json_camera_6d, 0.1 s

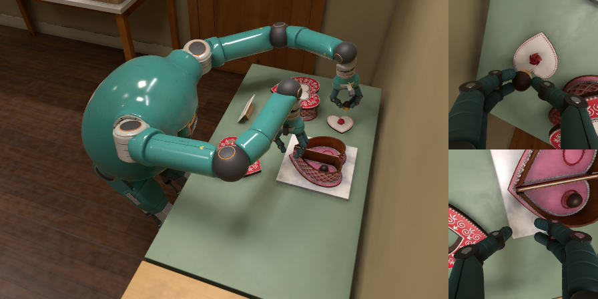R 219 3 1279, 13 73 66, 89 21 -41, 31, tips 0 -25 146, 12 24 147, -12 24 147. L 453 -171 1443, 25 61 75, -97 18 17, 21, tips 0 19 146, 12 -18 147, -12 -19 147. Base. Camera 1838, -2 -69 -73
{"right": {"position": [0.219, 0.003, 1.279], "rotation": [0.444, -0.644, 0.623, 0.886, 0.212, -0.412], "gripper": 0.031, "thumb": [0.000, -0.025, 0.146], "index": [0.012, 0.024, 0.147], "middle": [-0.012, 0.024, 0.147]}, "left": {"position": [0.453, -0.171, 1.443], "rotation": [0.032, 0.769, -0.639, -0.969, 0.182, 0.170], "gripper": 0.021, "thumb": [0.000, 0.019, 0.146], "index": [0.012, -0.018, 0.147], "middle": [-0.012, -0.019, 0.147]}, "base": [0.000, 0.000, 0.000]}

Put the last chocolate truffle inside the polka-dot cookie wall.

{"right": {"position": [0.168, 0.007, 1.300], "rotation": [0.458, -0.644, 0.613, 0.884, 0.257, -0.391], "gripper": 0.031, "thumb": [0.000, -0.024, 0.146], "index": [0.012, 0.024, 0.147], "middle": [-0.012, 0.024, 0.147]}, "left": {"position": [0.429, -0.144, 1.401], "rotation": [-0.038, 0.769, -0.638, -0.967, 0.132, 0.217], "gripper": 0.006, "thumb": [0.000, 0.013, 0.144], "index": [0.012, -0.015, 0.145], "middle": [-0.012, -0.013, 0.145]}, "base": [0.000, 0.000, 0.000]}
